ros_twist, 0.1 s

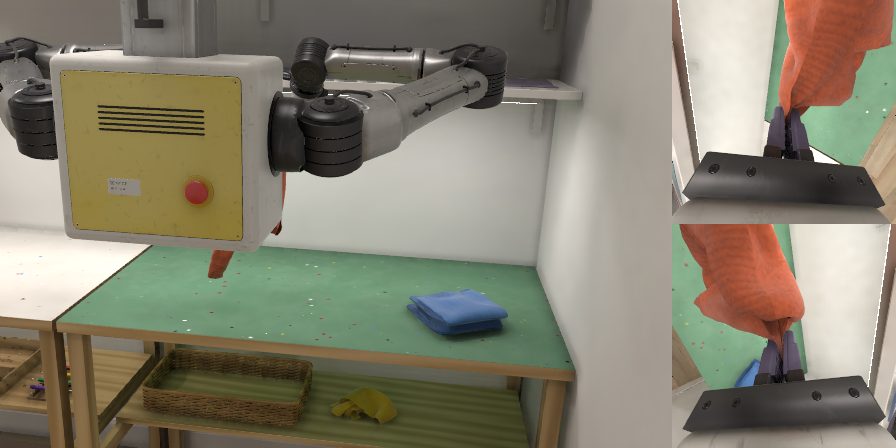R 473 -100 1248, 62 26 -74, 77 0 64, 4. L 473 97 1249, 62 -26 -74, -76 0 -64, 4. Base. Camera -984 -388 1456, 95 13 -29, 14 -99 3

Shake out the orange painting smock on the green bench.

right_twist: {linear: {x: -0.033, y: -0.024, z: -0.001}, angular: {x: 0.00, y: 0.00, z: 0.00}}
right_gripper: {position: 0.006}
left_twist: {linear: {x: -0.037, y: 0.023, z: 0.003}, angular: {x: 0.00, y: 0.00, z: 0.00}}
left_gripper: {position: 0.000}
cmd_vel: {linear: {x: 0.000, y: 0.000}, angular: {z: 0.00}}
